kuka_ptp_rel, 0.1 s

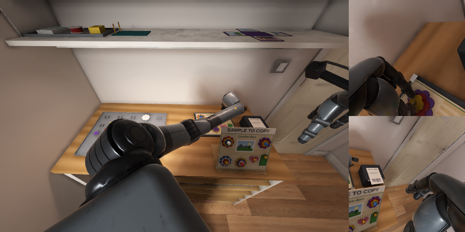R joints 95 50 -57 102 -108 96 -111, 505 13 390, 0 0 -100, 100 0 0, 96, tips 17 -13 122, 29 106 123, 6 107 125, -18 107 121. L joints 46 17 -7 45 0 -61 41, 757 342 42, -2 -1 -100, -87 -49 2, 2, tips 16 -33 124, 24 -57 125, 6 -45 63, -13 -42 56. Torso joints 686. Base. Head 54 44. Camera 98 66 624, 42 58 -70, 81 -59 0

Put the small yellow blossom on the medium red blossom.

L: PTP_REL {A1 0.01, A2 -0.05, A3 -0.07, A4 -0.26, A5 -0.04, A6 0.23, A7 0.09}
L: GRIP(0.0)
